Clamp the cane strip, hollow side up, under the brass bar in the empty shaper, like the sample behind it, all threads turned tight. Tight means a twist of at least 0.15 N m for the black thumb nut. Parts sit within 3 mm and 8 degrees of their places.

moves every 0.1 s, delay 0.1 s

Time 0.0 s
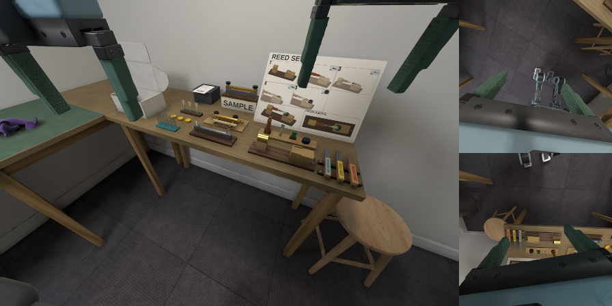C542 R542520303500600500401500516110e596494257 L453527298499600500599501485110e388490261

hold
B501501500
B503504498
B506508496
B509511495
B512515494
B515519492
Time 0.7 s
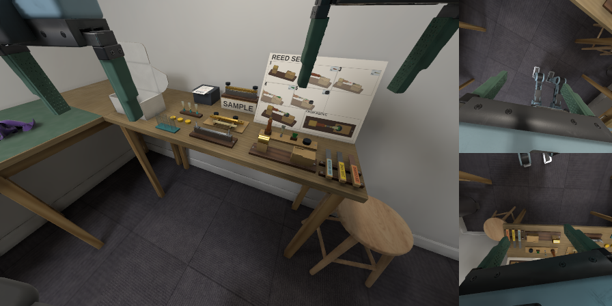C542 R542520303500600500401500516110e596494258 L453527298499600500599501485110e387490262

B518522490
B520525488
B522528487
B524531486
B526533485
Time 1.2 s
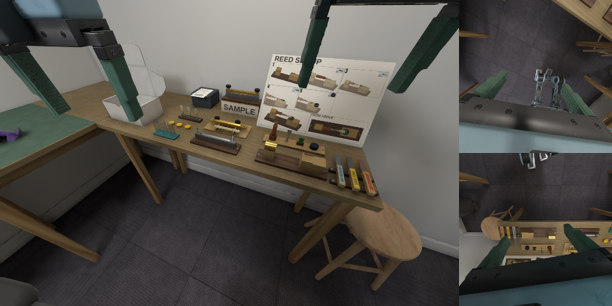C542 R542520303500600500401500516110e595494258 L453527298499600500599501485110e387490263

B528534484
B529536484
B530537483
B531538483
B531538483
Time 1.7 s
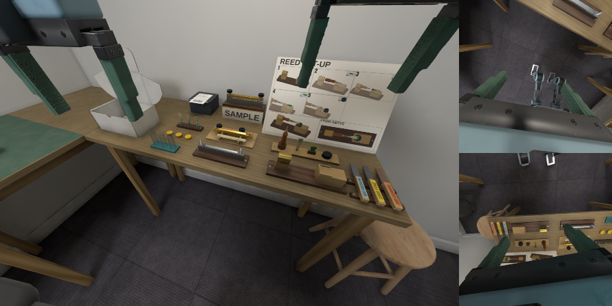C542 R542520303500600500401500516110e595494258 L453527298499600500599501485110e387490264

B531539482
B531539482
B531538483
B530537484
B529535484
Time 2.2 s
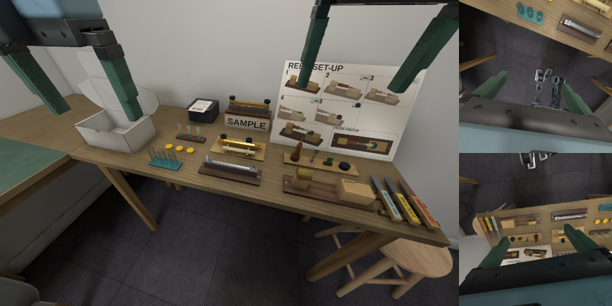C542 R542520303500600500401500516110e595494258 L453527298499600500599501485110e387490263

B527533484
B525532485
B523529487
B521526488
B519524489
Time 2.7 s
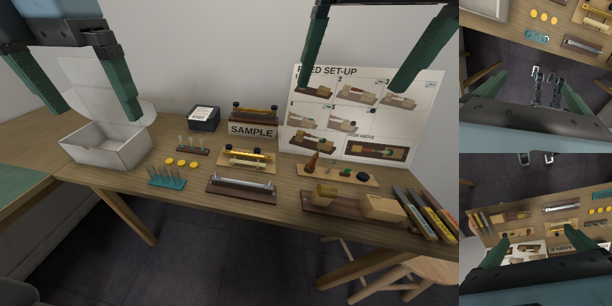C542 R542520303500600500401500516110e596494258 L453527298500600500599500485110e387490263

B516521491
B514517493
B511513494
B508510495
B504506497
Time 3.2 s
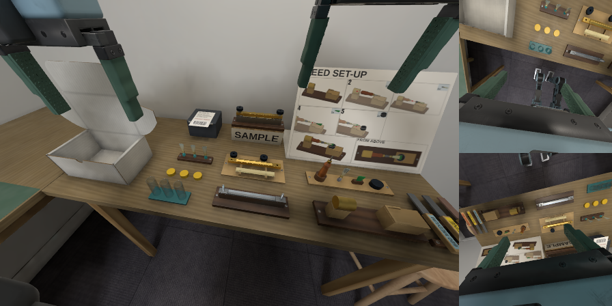C542 R542520303500600499401500516110e596494257 L453527298499600500599501485110e388490261

hold
hold
hold
hold
hold
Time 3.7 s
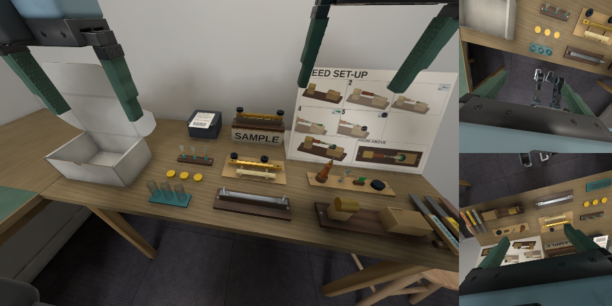C542 R542520303500600500401500516110e596494257 L453527298499600500599501485110e388490261

hold
hold
hold
L499500500
L497499500
L495499500
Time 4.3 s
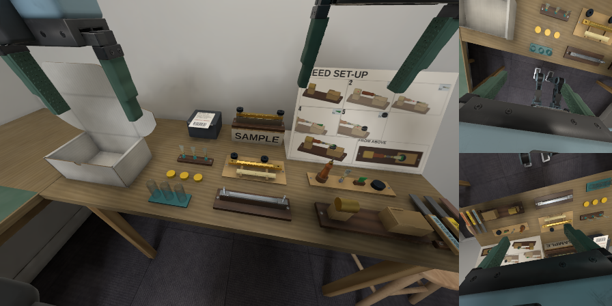C542 R542520303500600500401500516110e596494257 L452527298499600500599501485110e388490261

L493498501501499500500e496499494
L490498501e495498491
L488497500502499500500e493499490
L486497500502499500500e492500489
L483496500502498500500e491500487
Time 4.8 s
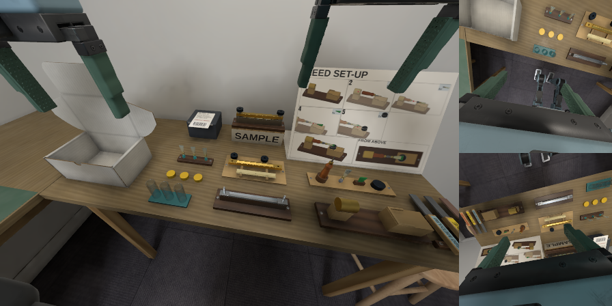C542 R542520303500600500401500516110e596494257 L447526298500600503599501487110e384490256

L481496499e490500485
L479496498502499500500e489501484
L477496498502499500500e487503483
L476496497502499499500e487504482
L475497496502499499500e486506481
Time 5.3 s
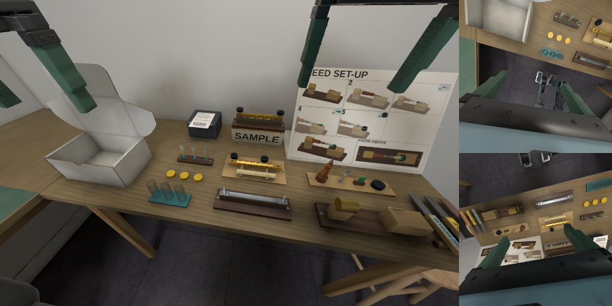C542 R542520303500600500401500516110e596494257 L435524297500600506599500489110e378491247

L474498495502499498500e485507480
L473499495501499498500e485509480
L473500494501500497500e485511480
L473502493501500497500e484513480
L474504493501501497500e484515480
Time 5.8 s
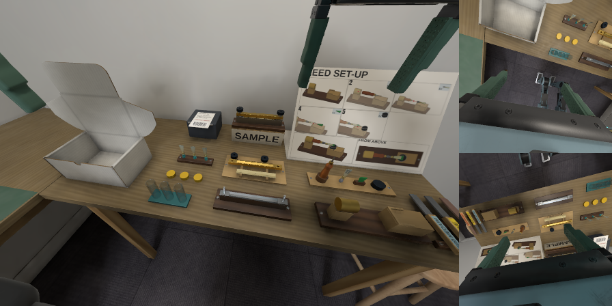C542 R542520303500600500401500516110e596494257 L421524294505599508599495490110e369497236

L475506492501502496500e485518482
L477507492501503496500e485520483
L479509492501504495500e485522485
L481511492501505495500e486523487
L484512493501506494500e487525489
